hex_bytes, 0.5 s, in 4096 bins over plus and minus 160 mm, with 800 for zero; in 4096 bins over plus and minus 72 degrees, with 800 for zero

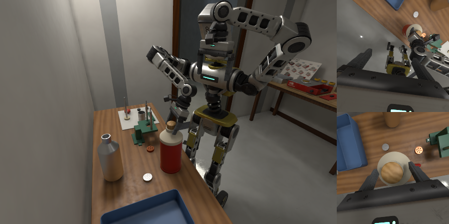R 17 482 714, -40 91 -14, -35 0 94, 84. L 173 186 647, 0 100 0, -71 0 70, 110. Base. Camera 753, 0 48 88, 100 -1 0

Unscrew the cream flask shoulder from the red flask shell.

8AD85A5308217F17BF70B800800800800800800000800800800
